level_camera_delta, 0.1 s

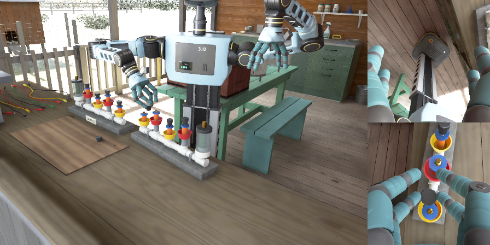R -132 402 1120, 53 75 -38, -59 1 -81, 18, tips 19 -17 131, 19 17 131, -19 18 131, -19 -19 131. L 311 211 1017, 0 100 0, -93 0 -38, 112, tips 19 66 131, 19 -66 131, -19 -66 131, -19 66 131. Base. Camera 1465, 1 40 92, 100 -3 0

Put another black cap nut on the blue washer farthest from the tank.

R486503509500500500501t500500500i500500500m500491497r500510497 L500500500 B500500500
